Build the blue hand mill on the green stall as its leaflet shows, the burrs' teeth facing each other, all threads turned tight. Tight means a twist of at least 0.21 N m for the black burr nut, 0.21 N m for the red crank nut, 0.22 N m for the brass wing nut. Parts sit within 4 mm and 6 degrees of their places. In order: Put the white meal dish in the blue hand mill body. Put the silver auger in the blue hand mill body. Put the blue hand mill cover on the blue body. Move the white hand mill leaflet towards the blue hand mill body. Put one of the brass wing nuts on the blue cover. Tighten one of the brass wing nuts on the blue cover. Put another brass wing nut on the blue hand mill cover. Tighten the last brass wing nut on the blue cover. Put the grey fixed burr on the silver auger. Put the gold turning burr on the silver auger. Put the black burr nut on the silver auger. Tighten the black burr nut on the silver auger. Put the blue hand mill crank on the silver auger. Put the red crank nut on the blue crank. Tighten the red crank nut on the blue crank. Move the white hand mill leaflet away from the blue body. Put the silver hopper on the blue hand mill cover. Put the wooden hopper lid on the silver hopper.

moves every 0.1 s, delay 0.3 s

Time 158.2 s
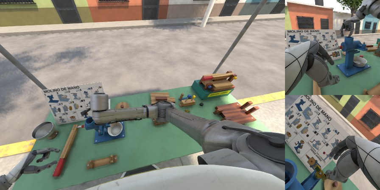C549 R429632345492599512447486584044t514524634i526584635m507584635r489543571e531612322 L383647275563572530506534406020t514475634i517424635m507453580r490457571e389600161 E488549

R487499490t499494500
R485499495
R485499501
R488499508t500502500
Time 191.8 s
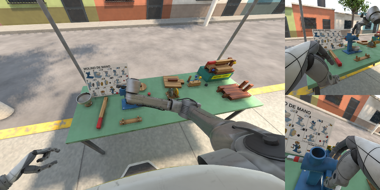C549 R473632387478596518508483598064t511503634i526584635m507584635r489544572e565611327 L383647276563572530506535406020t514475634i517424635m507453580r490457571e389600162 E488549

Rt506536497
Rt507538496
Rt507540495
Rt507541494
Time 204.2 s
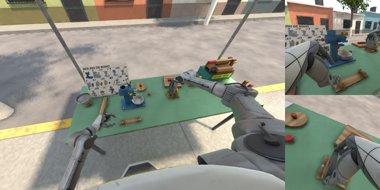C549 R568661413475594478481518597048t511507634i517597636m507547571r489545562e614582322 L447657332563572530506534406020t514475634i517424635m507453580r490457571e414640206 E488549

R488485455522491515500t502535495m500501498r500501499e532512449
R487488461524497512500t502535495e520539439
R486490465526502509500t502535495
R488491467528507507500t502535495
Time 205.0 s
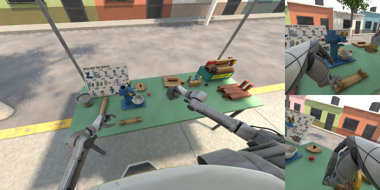C549 R558651387452580536477449583049t511507634i517596636m507549567r489546560e625614269 L447657332563572530505534406020t514475634i517424635m507453580r490457571e413640207 E488549

R492497477524509505500t503537494i502465495
R494498482518507503500t503537494
R496498488512504502500t503537495
Rt503537495
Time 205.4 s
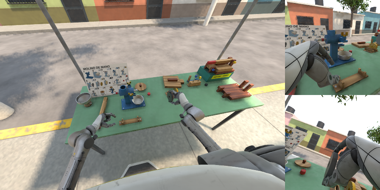C549 R556647377455554572493418557050t511506634i517595636m507549567r489546560e601635245 L447657333563572530506534406020t514475634i517424635m507453580r490457571e414640207 E488549

R500499498502501501500t503537495
Rt503537495
Rt503537495
Rt503537495 B500503500
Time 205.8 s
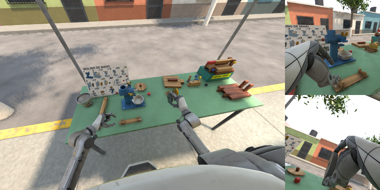C549 R555647376457548577495414551050t511506634i517595636m507549567r489546560e594638241 L447657333563572530506534406020t514475634i517424635m507453580r490457571e414640207 E488549

Rt503537495 B501514500
Rt503537495 B501530499
R495497498t503537495 B502544498
Rt503537495 B502552498
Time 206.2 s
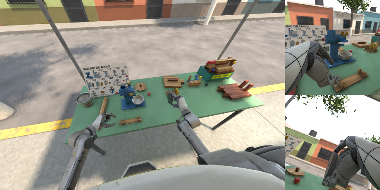C549 R554648376456547577496414551050t511506634i517595636m507549567r489546560e593638241 L446657332562572530505534406020t514475634i517424635m507453580r490457571e413640207 E488549

Rt503537495 B502553499
Rt503537495 B502549499
Rt503537495 B502538499
Rt504537495 B501523499
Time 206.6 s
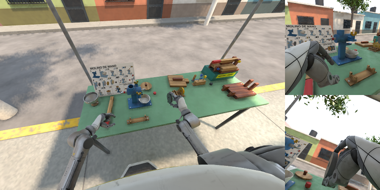C549 R555647376457548577495414550050t511506634i517595636m507549567r489546560e594638241 L447657333563572530506534406020t514475634i517424635m507453580r490457571e414640207 E488549

Rt504537495
Rt504537495
Rt504537495
Rt504537495
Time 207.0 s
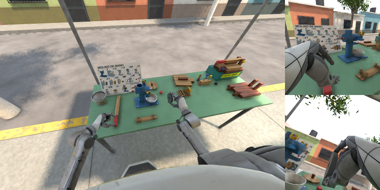C549 R556647376457547577495414550050t511506634i517595636m507549567r489546560e595638241 L448657333563572530506534406020t514475634i517424635m507453580r490457571e415640207 E488549

Rt504537495
Rt504537495
Rt504537495
Rt504537495
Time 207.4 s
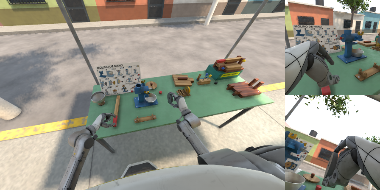C549 R555647376457547577495414551050t511506634i517595636m507549567r489546560e594638240 L447657333563572530506534406020t514475634i517424635m507453580r490457571e414640207 E488549

Rt504537495
Rt504537495
R499498499t504537495
R493497506t504537495
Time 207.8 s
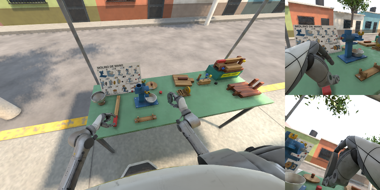C549 R555647376457547577495414551050t511506634i517595636m507549567r489546560e593638240 L447657333563572530506534406020t514475634i517424635m507453580r490457571e413640207 E488549

R485496515t504537495
R475494527t504537495
R469494535t504537495
R465493538t504537495
R464493538t504537495
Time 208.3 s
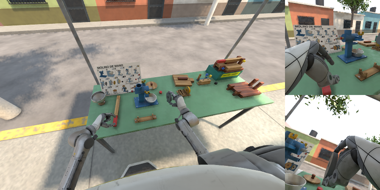C549 R551647380457547577495414550050t511506634i517595636m507549567r489546560e589640247 L447657333563572530506534406020t514475634i517424635m507453580r490457571e414640207 E488549

R466493531t504537495
R470494523500499500500t504537495
R475495510t505537495
R479496500t505537495
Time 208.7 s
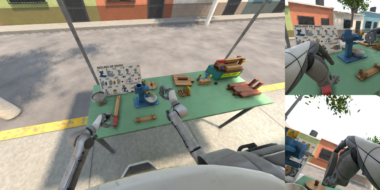C549 R536645397456547577495414550050t511506634i517595636m507549567r489546560e576643263 L447657332563572530506534406020t514475634i517424635m507453580r490457571e414640207 E488549

R487498495t505537495
Rt505537495
Rt505537495
Rt505537495
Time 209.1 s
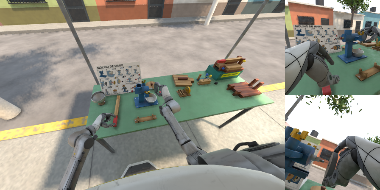C549 R526644401456547576495414550050t511506634i517595636m507549567r489546560e569644266 L447657332563572530506534406020t514475634i517424635m507453580r490457571e414640207 E488549

Rt505537495
Rt505537495
Rt505537495
R501497499t505537495
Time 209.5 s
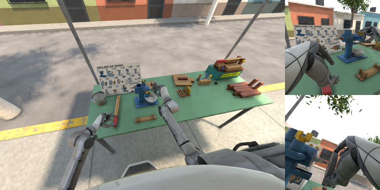C549 R526644401456547576495414551050t511506634i517595636m507549567r489546560e569644266 L447657332563572530506534406020t514475634i517424635m507453580r490457571e414640207 E488549

Rt505537495
Rt505537495
Rt505537495
Rt505537495
R498498498t505537495
R492498497t505537495
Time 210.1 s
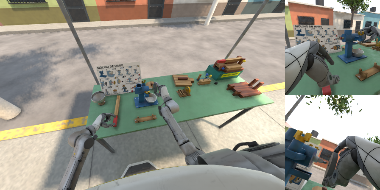C549 R526644401456547576495414550050t511506634i517595636m507549567r489546560e569644266 L447657332563572530506534406020t514475634i517424635m507453580r490457571e414640207 E488549

R488499497t505537495
R488498497501501501500t505537495
R490498497t505537495
R492498497t505537495
R494498498t505537495
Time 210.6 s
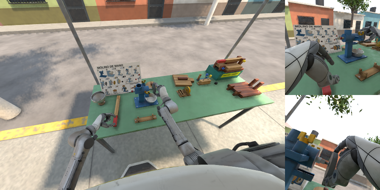C549 R522644400456547577495414550050t511506634i517595636m507549567r489546560e565644265 L447657332563572530506534406020t514475634i517424635m507453580r490457571e414640207 E488549

Rt505537495
hold
hold
R496498497
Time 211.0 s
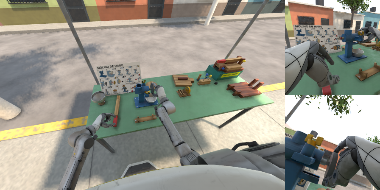C549 R519644400456546577496413550050t511506634i517595636m507549567r489546560e562645265 L447657332563572530506534406020t514475634i517424635m507453580r490457571e414640207 E488549

R492498497
R491498497
R493498497
hold
hold
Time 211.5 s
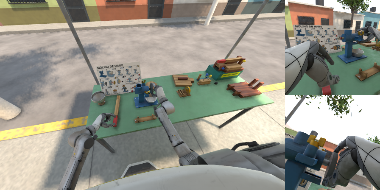C549 R517644399456546577496413550050t511506634i517595636m507549567r489546560e560645264 L447657332563572530506534406020t514475634i517424635m507453580r490457571e414640207 E488549

R500498499
hold
hold
hold
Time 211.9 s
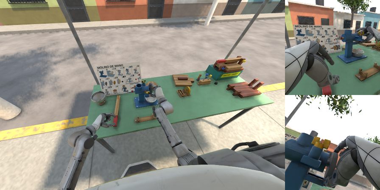C549 R516644399456546577496413550050t511506634i517595636m507549567r489546560e559645264 L447657332563572530506534406020t514475634i517424635m507453580r490457571e414640207 E488549

R496498498
R493498497
R494498497
hold
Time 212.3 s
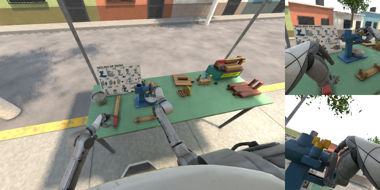C549 R515644399456546577496413550050t511506634i517595636m507549567r489546560e558645264 L447657332563572530506534406020t514475634i517424635m507453580r490457571e414640207 E488549

hold
R500499499t505528498i501474498 L492495496
Rt501510500i500491500 L482492492
Rt500499500i500501500 L470488489
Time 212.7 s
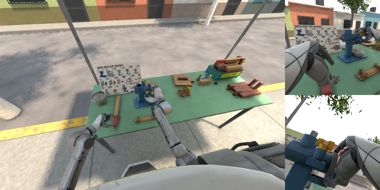C549 R514644399456546577496413550050t511506634i517595636m507549567r489546560e557645264 L447657332563572530506534406020t514475634i517424635m507453580r490457571e414640207 E488549

L463485486
Ri500501500 L459482484
Rt500501500i500501500 L459481482e462476483
Rt500498500i500503500 L459481480e464473481
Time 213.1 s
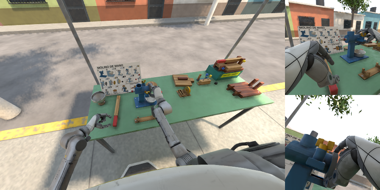C549 R514644399456546577496413550054t511503634i517596636m507549567r489546560e557645264 L434652328563572530506535406020t514475634i517424635m507453580r490457571e403635203 E488549

Rt499494500i500506500m500499504r500499503 L460480479e465470480
Rt499491500i500508500m500499506r500499506 L461480477
R501499499t499495500m500500506r500499507 L463479475
Rt500499500m500500507r500499506 L466480476
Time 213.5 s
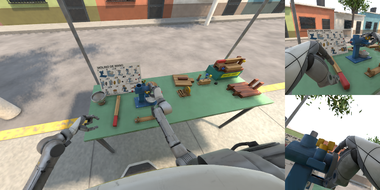C549 R514644399456546577496413550057t510500634i517600636m507548568r489546561e557645264 L419645321562572530506535406020t514475634i517424635m507453580r490457571e388624194 E488549

Rm500500506r500499505 L470482479500500500500
Rt500501500m500499505r500499504 L477487484
R503499500 L484491489
R511499501 L492495495
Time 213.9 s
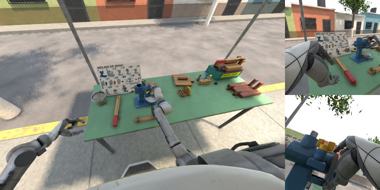C549 R514644399456546577496413550065t510496634i517606636m507547578r489544570e557645264 L402636310562572531506535406020t514475634i517424635m507453580r490457571e377609185 E488549

R522499499m500500501
R531497491
R537494482500499500500 L502499499
R543492476496497500500
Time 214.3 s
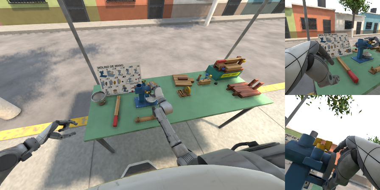C549 R518644399456547577496413550064t510496634i517606636m507547580r489544571e561645264 L399635308563572530506535406020t514475634i517424635m507453580r490457571e375605182 E488549

R548490476491494501500
R552488482484490503500
R554489488478486504500
R550490493477485503500
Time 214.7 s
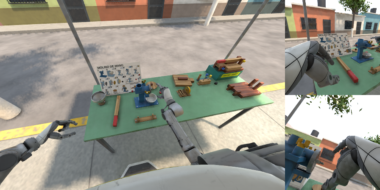C549 R535641390453551572494417555064t510496634i517606636m507547580r489544571e583642258 L399635308563572530506535406020t514475634i517424635m507453580r490457571e375605183 E488549

R544491494479486502500
R539491494480487502500
R537491495481488502500
R537492496482489502500
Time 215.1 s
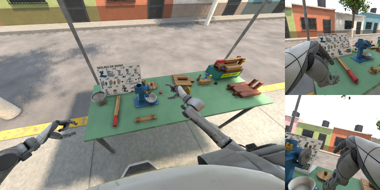C549 R554638385439567543484437576064t510496634i517606636m507547580r489544571e625615266 L399635308562572530506534406020t514475634i517424635m507453580r490457571e374605182 E488549

R538493496484490502500e519398549
R536493497486492501500
R526494496489493501500
R513496497494496500500 L500499498
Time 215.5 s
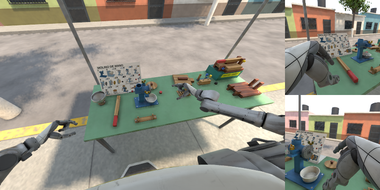C549 R569636382432572515473457586064t510496634i517606636m507547580r489544571e644570285 L399635308562572530506534406020t514475634i517424635m507453580r490457571e374605182 E488549

R503498498498498500500
hold
R499499499
B501499500
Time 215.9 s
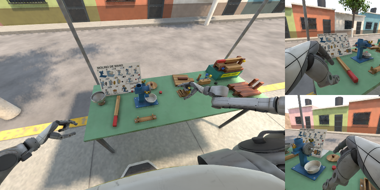C549 R576635381431572503469466588064t510496634i517606636m507547580r489544571e643559291 L399635308562572530506534406020t514475634i517424635m507453580r490457571e374605182 E488549

B505492500
B511481500
B517469501
B523460501
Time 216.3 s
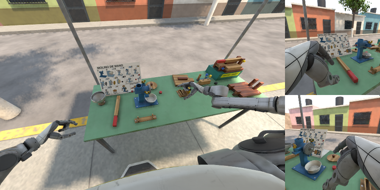C549 R576634381431572503468465588064t510496634i517606636m507547580r489544571e644559292 L399635309563572530506535406020t514475634i517424635m507453580r490457571e375605183 E488549

B527452501
B530447500
B531444500
B531446500
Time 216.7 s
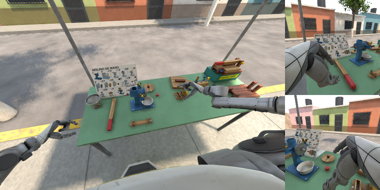C549 R576635381431572503468466588064t510496634i517606636m507547580r489544571e641559289 L399635308563572530506534406020t514475634i517424635m507453580r490457571e372605180 E488549

B529449501
B525456501
B520465500
B514476500
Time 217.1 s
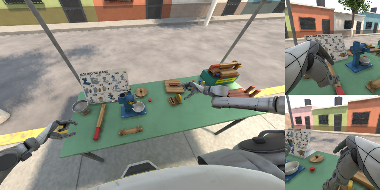C549 R576635381431572503468466588064t510496634i517606636m507547580r489544571e641559289 L398635308562572530506534406020t514475634i517424635m507453580r490457571e371605180 E488549

B507487500
hold
hold
hold
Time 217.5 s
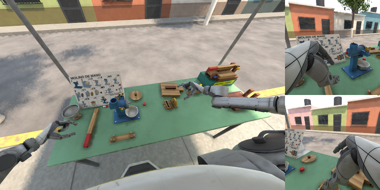C549 R575635380430572503468466588064t510496634i517606636m507547580r489544571e642559290 L398634307562572530506534406020t514475634i517424635m507453580r490457571e373605181 E488549

hold
hold
R501500500
hold
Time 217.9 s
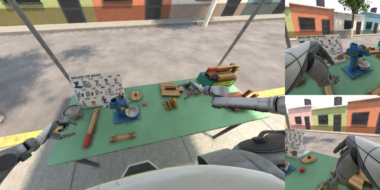C549 R576634381431572503468465588064t510496634i517606636m507547580r489544571e644559291 L399635308563572530506535406020t514475634i517424635m507453580r490457571e375605183 E488549

hold
hold
hold
R502510502495501502500
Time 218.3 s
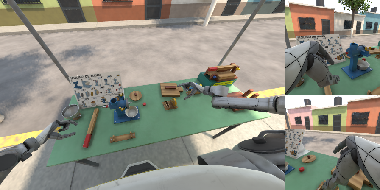C549 R576635381431572503468465588064t510496634i517606636m507547580r489544571e643559291 L399635308562572530506534406020t514475634i517424635m507453580r490457571e374605182 E488549

R504522504490503505500
R505536507484504508500
R507546509480505511500
R508550510478506511500
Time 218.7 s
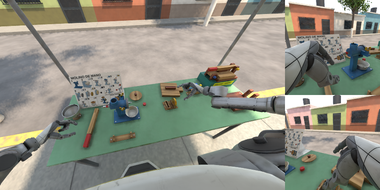C549 R577639382428570499471471591064t510496634i517606636m507547580r489544571e642562294 L399635308562572530506534406020t514475634i517424635m507453580r490457571e374605182 E488549

R508547509479506510500
R505535506485505507500
R503522503490503504500
R502510501
